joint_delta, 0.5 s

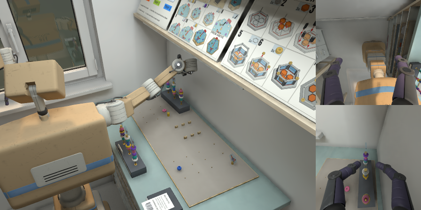R joints 74 50 55 56 37 -109 -14, 382 -775 254, 83 -4 -55, -2 -100 4, 37, tips 0 -27 146, 0 26 147. L joints 157 -8 -144 77 -35 75 -88, 397 98 321, 0 0 -100, 0 -100 0, 126, tips 0 75 146, 0 -74 147. Torso joints 474. Base. Camera -927 -86 1001, 77 -32 -56, -42 -91 -5

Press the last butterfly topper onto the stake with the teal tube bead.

R505505493500498492504501t500500500i500500500 B500500500
